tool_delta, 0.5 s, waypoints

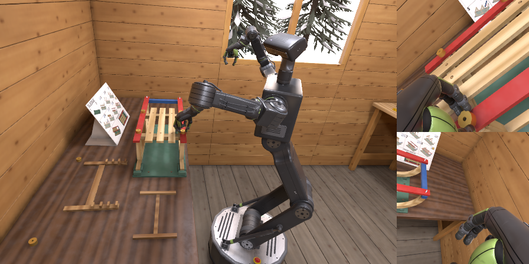R 234 352 1598, 0 100 0, -88 0 48, 34, tips 15 22 125, 24 71 126, 6 72 126, -10 40 66, -22 39 60. L -36 612 1121, 0 100 0, 100 0 5, 18, tips 16 -30 124, 24 -63 125, 6 -65 126, -9 -40 59, -21 -39 54. Base. Camera 831, 4 48 87, 100 -7 0

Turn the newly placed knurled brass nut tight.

R500500500500500500501t500500500i500500500m500500500r500500500l500500499 L498502502501499608486t499489497i499504499m500506498r499498497l500499498 B500500500
